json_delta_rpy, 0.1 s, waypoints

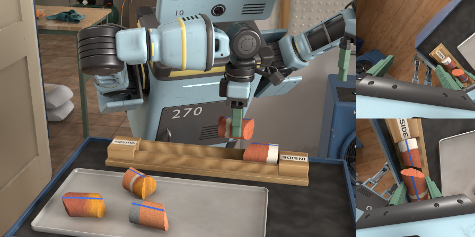R 428 -38 115, -1 0 -100, 87 -50 -1, 49. L 512 233 247, -1 0 -100, 0 -100 0, 110. Base. Camera 1418 -517 614, -87 29 -40, 32 95 0

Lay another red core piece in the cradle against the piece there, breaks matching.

{"right": {"position": {"x": -0.5, "y": -1.1, "z": -13.3}, "rotation": {"roll": 0.1, "pitch": 0.0, "yaw": -0.4}, "grip": 0.36}, "left": {"position": {"x": 0.2, "y": -0.2, "z": -0.4}, "rotation": {"roll": -0.2, "pitch": -0.5, "yaw": 0.0}}, "base": {"forward": 0.2, "left": 0.2, "turn_left": 0.0}}
